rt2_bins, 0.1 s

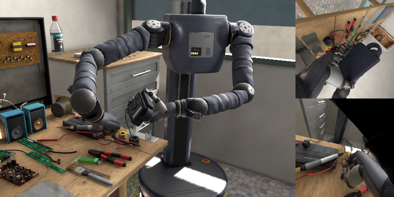R 413 -482 744, -28 -16 -95, -47 88 -1, 0, tips 18 40 106, 18 59 108, 7 45 62, -10 41 57, -22 41 51. L 419 -352 874, -12 -79 60, 2 60 80, 77, tips 17 -3 126, 21 -96 126, 4 -94 125, -13 -89 121, -27 -91 109. Camera 1251 -515 1170, -92 22 -32, 22 98 2

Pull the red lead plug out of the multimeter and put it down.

0 130 131 125 129 127 118 255 128 128 128 128 128 128 128 128 128 128 129 127 128 128 128 128 128 128 128 128 128 89 128 128 128 128 128 128 128 128 128 128 128 128 128 128 128
